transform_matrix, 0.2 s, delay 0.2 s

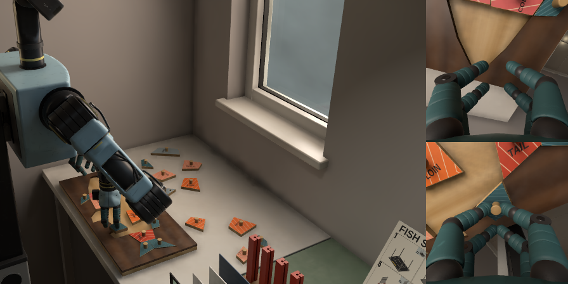R 224 -44 885, 0 -1 -100, -46 -89 0, 7, tips 19 -13 130, 19 11 131, -19 6 130, -19 -6 130. L 273 308 898, 0 0 -100, -96 -29 0, 23, tips 19 20 131, 19 -19 131, -19 -19 131, -19 19 131. Base. Camera -293 -1372 1872, 50 74 -44, 84 -55 3
right matrix: 0.885 -0.465 0.002 0.224 -0.465 -0.885 -0.005 -0.044 0.004 0.004 -1.000 0.885; gripper: 0.007; thumb: 0.019 -0.013 0.130; index: 0.019 0.011 0.131; middle: -0.019 0.006 0.130; ring: -0.019 -0.006 0.130
left matrix: 0.288 -0.958 0.001 0.273 -0.958 -0.288 0.000 0.308 0.000 -0.001 -1.000 0.898; gripper: 0.023; thumb: 0.019 0.020 0.131; index: 0.019 -0.019 0.131; middle: -0.019 -0.019 0.131; ring: -0.019 0.019 0.131
base: 0.000 0.000 0.000

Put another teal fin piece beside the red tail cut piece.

right matrix: 0.887 -0.462 0.005 0.223 -0.462 -0.887 0.000 -0.044 0.005 -0.002 -1.000 0.879; gripper: 0.000; thumb: 0.019 -0.006 0.128; index: 0.019 -0.001 0.125; middle: -0.019 -0.004 0.125; ring: -0.019 0.005 0.125
left matrix: 0.288 -0.958 0.001 0.273 -0.958 -0.288 0.001 0.308 -0.001 -0.001 -1.000 0.898; index: 0.019 -0.020 0.131; ring: -0.019 0.018 0.131
